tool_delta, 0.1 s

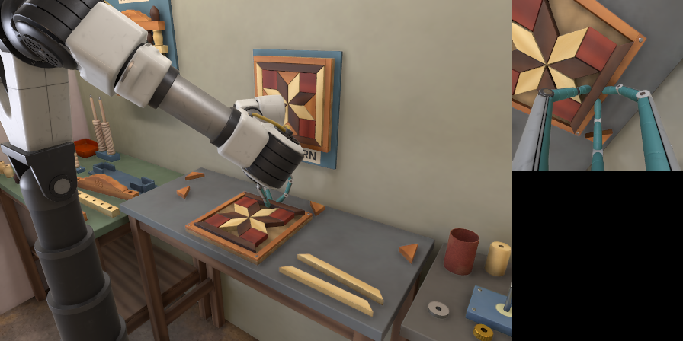R 30 530 980, 0 100 0, 61 0 79, 23, tips 0 -21 199, 14 9 198, -14 9 198. Base. Camera 563, -2 40 92, 100 4 0

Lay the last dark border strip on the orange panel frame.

R500501501500500500485t500505499i500497500m500497500 B500500500
